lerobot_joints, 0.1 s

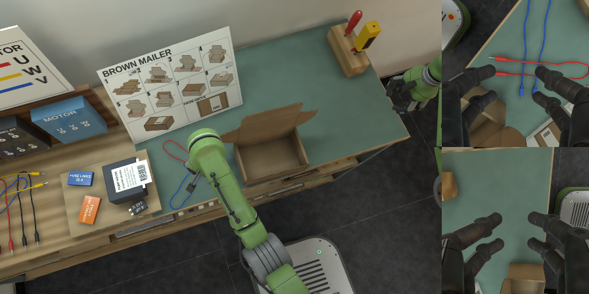R joints 12 0 85 34 119 150 -73, 550 -294 221, 9 0 -100, -100 0 -9, 30, tips 18 -23 147, 18 23 147, -18 23 146, -18 -23 146. L joints 15 2 51 68 103 165 -48, 520 317 140, 4 4 -100, 74 67 5, 46, tips 18 31 147, 18 -31 146, -18 -31 147, -18 31 147. Torso joints 771. Base. Camera 287 339 1092, 30 -9 -95, -29 -96 0
{"right_j1.pos": 12.1, "right_j2.pos": -0.2, "right_j3.pos": 84.9, "right_j4.pos": 33.6, "right_j5.pos": 119.4, "right_j6.pos": 149.7, "right_j7.pos": -73.4, "right_grip.pos": 24, "right_thumb_x.pos": 18.4, "right_thumb_y.pos": -22.8, "right_thumb_z.pos": 146.7, "right_index_x.pos": 18.4, "right_index_y.pos": 23.0, "right_index_z.pos": 146.8, "right_middle_x.pos": -18.4, "right_middle_y.pos": 23.1, "right_middle_z.pos": 146.4, "right_ring_x.pos": -18.4, "right_ring_y.pos": -23.0, "right_ring_z.pos": 146.4, "left_j1.pos": 14.6, "left_j2.pos": 2.0, "left_j3.pos": 50.7, "left_j4.pos": 68.3, "left_j5.pos": 103.2, "left_j6.pos": 164.8, "left_j7.pos": -48.2, "left_grip.pos": 36, "left_thumb_x.pos": 18.5, "left_thumb_y.pos": 30.5, "left_thumb_z.pos": 146.8, "left_index_x.pos": 18.4, "left_index_y.pos": -31.1, "left_index_z.pos": 146.4, "left_middle_x.pos": -18.4, "left_middle_y.pos": -31.1, "left_middle_z.pos": 146.9, "left_ring_x.pos": -18.4, "left_ring_y.pos": 30.9, "left_ring_z.pos": 146.6, "t1.pos": 770.7, "forward.pos": 0.0, "left.pos": 0.0, "turn_left.pos": 0.0}

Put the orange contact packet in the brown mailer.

{"right_j1.pos": 12.3, "right_j2.pos": -0.1, "right_j3.pos": 84.8, "right_j4.pos": 33.7, "right_j5.pos": 119.6, "right_j6.pos": 149.6, "right_j7.pos": -73.5, "right_grip.pos": 24, "right_thumb_x.pos": 18.5, "right_thumb_y.pos": -23.7, "right_thumb_z.pos": 146.5, "right_index_x.pos": 18.4, "right_index_y.pos": 23.7, "right_index_z.pos": 146.3, "right_middle_x.pos": -18.4, "right_middle_y.pos": 23.6, "right_middle_z.pos": 146.8, "right_ring_x.pos": -18.4, "right_ring_y.pos": -23.6, "right_ring_z.pos": 146.4, "left_j1.pos": 14.4, "left_j2.pos": 1.8, "left_j3.pos": 51.0, "left_j4.pos": 68.3, "left_j5.pos": 103.1, "left_j6.pos": 164.9, "left_j7.pos": -48.1, "left_grip.pos": 36, "left_thumb_x.pos": 18.5, "left_thumb_y.pos": 30.8, "left_thumb_z.pos": 146.8, "left_index_x.pos": 18.4, "left_index_y.pos": -31.3, "left_index_z.pos": 146.4, "left_middle_x.pos": -18.4, "left_middle_y.pos": -31.2, "left_middle_z.pos": 146.9, "left_ring_x.pos": -18.4, "left_ring_y.pos": 30.8, "left_ring_z.pos": 146.7, "t1.pos": 770.7, "forward.pos": 5.9, "left.pos": 52.0, "turn_left.pos": -0.5}
